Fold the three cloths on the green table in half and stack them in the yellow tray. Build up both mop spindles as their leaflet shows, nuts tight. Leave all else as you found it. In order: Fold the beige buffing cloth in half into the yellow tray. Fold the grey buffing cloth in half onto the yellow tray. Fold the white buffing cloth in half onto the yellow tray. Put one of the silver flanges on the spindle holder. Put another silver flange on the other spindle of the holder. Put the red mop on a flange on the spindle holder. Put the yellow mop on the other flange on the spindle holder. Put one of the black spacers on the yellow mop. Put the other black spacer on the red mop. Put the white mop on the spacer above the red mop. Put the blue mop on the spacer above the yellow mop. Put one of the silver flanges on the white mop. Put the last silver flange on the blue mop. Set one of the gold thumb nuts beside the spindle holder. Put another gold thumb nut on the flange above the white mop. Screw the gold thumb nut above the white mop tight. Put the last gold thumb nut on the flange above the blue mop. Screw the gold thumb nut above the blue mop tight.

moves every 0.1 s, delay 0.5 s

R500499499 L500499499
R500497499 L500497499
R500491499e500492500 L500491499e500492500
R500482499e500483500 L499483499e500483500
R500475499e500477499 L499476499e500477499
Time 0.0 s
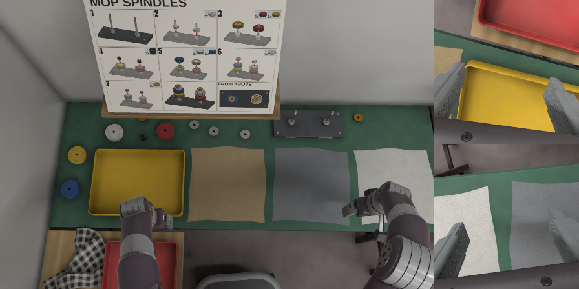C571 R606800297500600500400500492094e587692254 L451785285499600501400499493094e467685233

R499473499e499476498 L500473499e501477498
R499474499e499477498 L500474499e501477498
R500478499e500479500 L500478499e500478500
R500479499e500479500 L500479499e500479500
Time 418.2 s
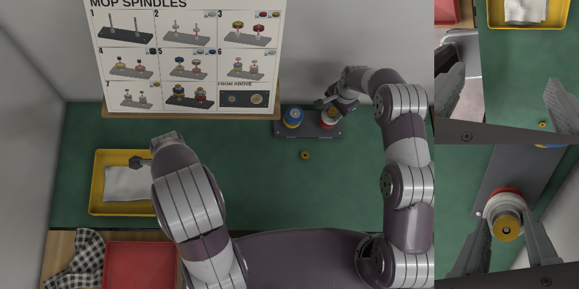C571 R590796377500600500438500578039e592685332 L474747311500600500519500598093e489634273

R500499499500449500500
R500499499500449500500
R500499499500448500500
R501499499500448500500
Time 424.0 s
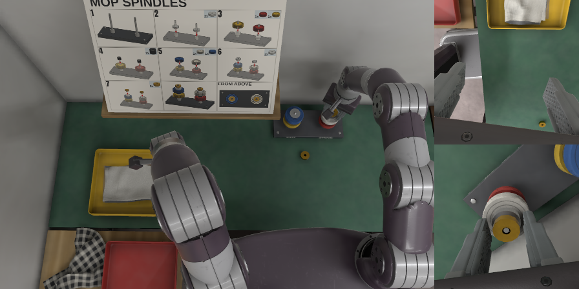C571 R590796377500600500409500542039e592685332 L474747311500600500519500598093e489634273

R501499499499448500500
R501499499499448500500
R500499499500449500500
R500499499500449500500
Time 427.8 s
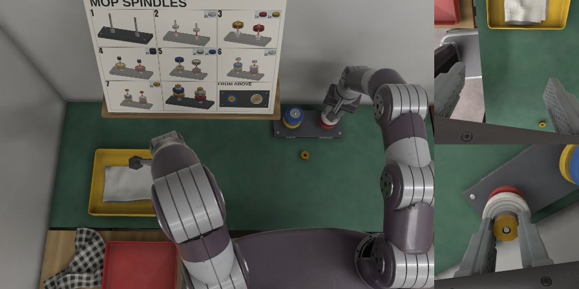C571 R590796377500600500410500543028e592685332 L474747311500600500519500598093e489634273

R500499499500518500500
hold
hold
hold
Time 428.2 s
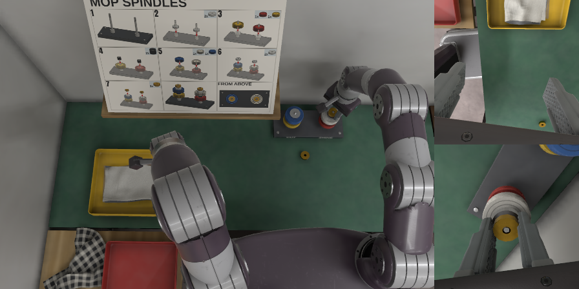C571 R590796377500600500441500580028e592685332 L474747311500600500519500598093e489634273

R500499499500500500511
hold
hold
hold
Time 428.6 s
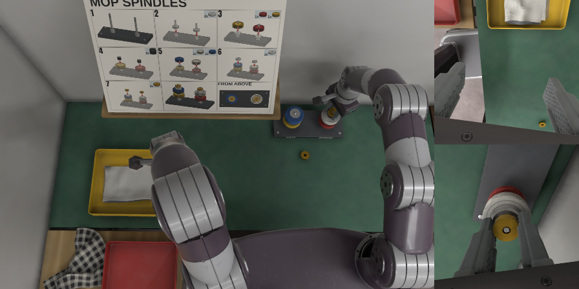C571 R590796377500600500454500589028e592685332 L474747311500600500519500598093e489634273

R500499499500489500500
R500499499500469500500
R500499499500454500500
R500499499500449500500
R500499499500449500500
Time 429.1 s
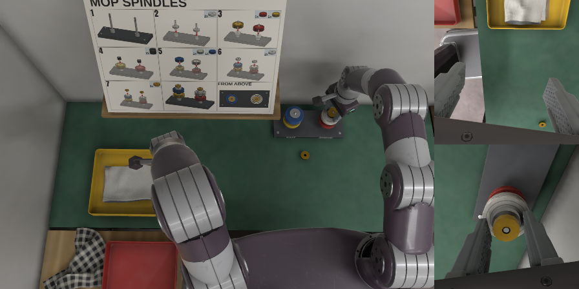C571 R590796377500600500454500589039e592685332 L474747311500600500519500598093e489634273

R500500499500448500500
R500500499500448500500
R500499499500448500500
R500499499500449500500
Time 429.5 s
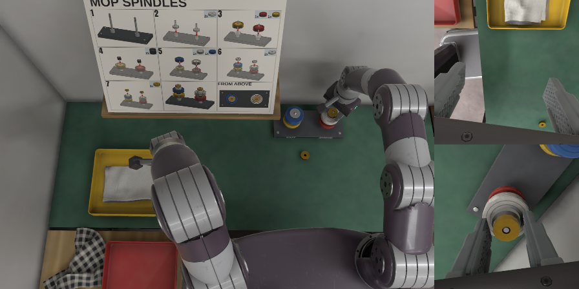C571 R590796377500600500424500565039e592685332 L474747311500600500519500598093e489634273

R500499499500449500500
R500499499500448500500
R501499499500448500500
R501499499500449500500
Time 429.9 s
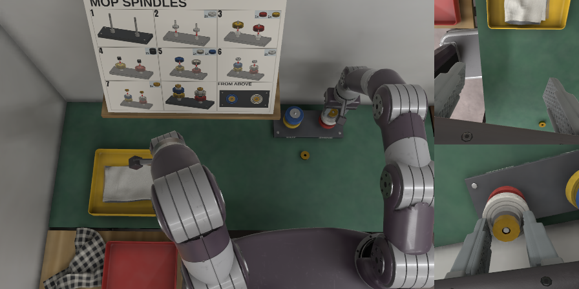C571 R590796377500600500401500487039e592685332 L474747311500600500519500598093e489634273

R500499499500449500500
R500499499500459500500
R500499499500480500500
hold
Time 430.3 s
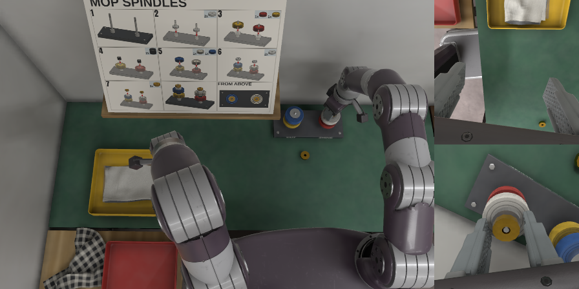C571 R590796377500600500429500430039e592685331 L474747311500600500519500598093e489634273

R500499500500500500500
R500499500500500500461
R500499499
hold
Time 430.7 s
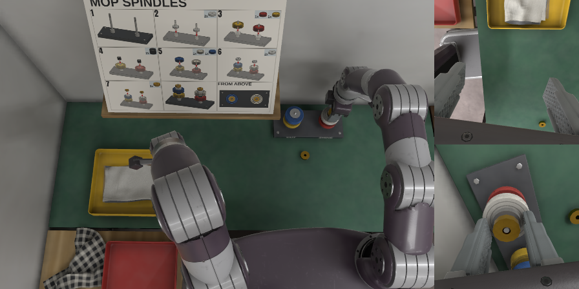C571 R590796377500600500490500400039e592685331 L474747311500600500519500598093e489634273

hold
hold
hold
R500499499500512500500
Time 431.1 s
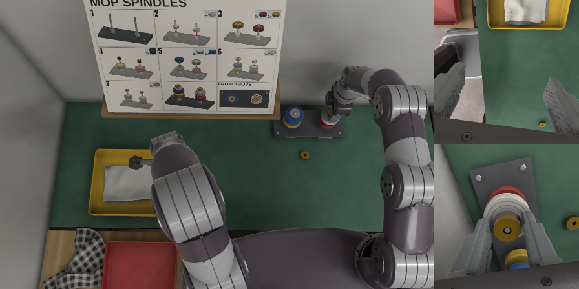C571 R590796377500600500495500400028e592686332 L474747311500600500519500598093e489634273

R500499499500524500500
R500499499500530500500
R500499499500530500500
R500499499500530499500
R500499499500530499500
R500499499501530500500
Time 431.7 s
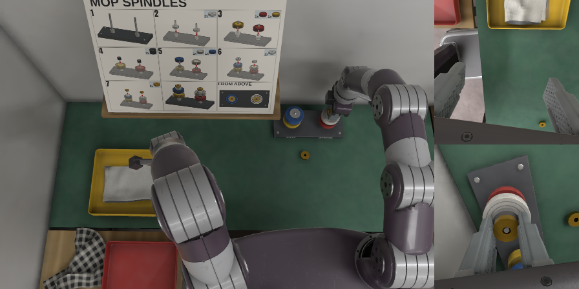C571 R590796377500600500484500401028e592686332 L474747311500600500519500598093e489634273

R500499499501530500500
R500499499501530500500
R500499499500530500500
R500499499500530500500
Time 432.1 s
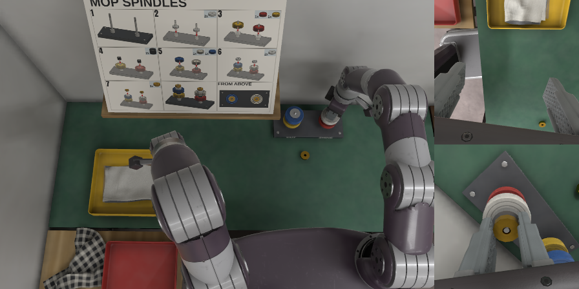C571 R590796377500600500444500417028e592686332 L474747311500600500519500598093e489634273

R500499499500530500500
R500499499500530500500
R500499499500529500500
R500499499500530499500
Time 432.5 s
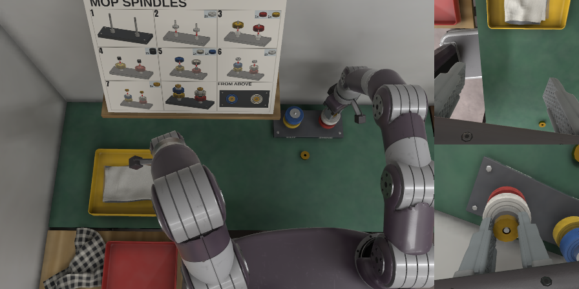C571 R590796377500600500414500449028e592686331 L474747311500600500519500598093e489634273

R500499499500530499500
R500499499500530500500
R500499499501530500500
R500499499501530500500
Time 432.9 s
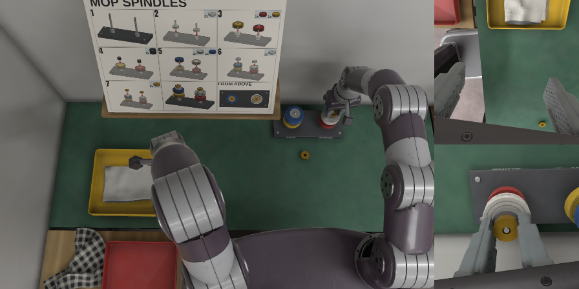C571 R590796377500600500400500490028e592686331 L474747311500600500519500598093e489634273

R500499499500530500500
R500499499500530500500
R500499499500530500500
R500499499500497500500
